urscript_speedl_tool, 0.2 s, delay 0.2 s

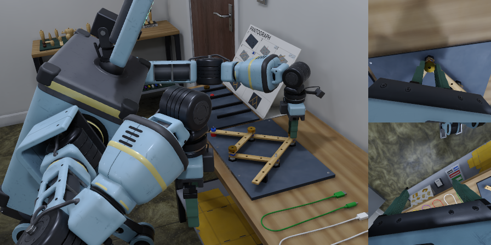R -21 513 613, 0 100 -1, 3 1 100, 110. L 316 687 1141, 0 100 1, -6 1 -100, 25. Base. Camera 744, -4 48 88, 100 8 0

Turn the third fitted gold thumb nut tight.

speedl(in_tool([0.000, 0.000, 0.000, 0.00, 0.00, 0.00]), a=5) # right
rq_move(0) # right
speedl(in_tool([0.000, 0.000, 0.000, 0.02, 0.01, 0.03]), a=5) # left
rq_move(255) # left
set_base([0.000, 0.000, 0.00])
